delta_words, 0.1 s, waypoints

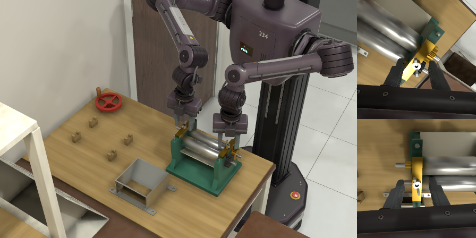R 24 1242 1331, 0 100 0, 88 0 -47, 43. L 172 1243 1233, 0 100 0, 100 0 -6, 43. Base. Camera 1432, 0 67 74, 100 0 0

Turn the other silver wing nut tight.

R down 1 near 1 ccw 15 L left 1 away 1 ccw 15
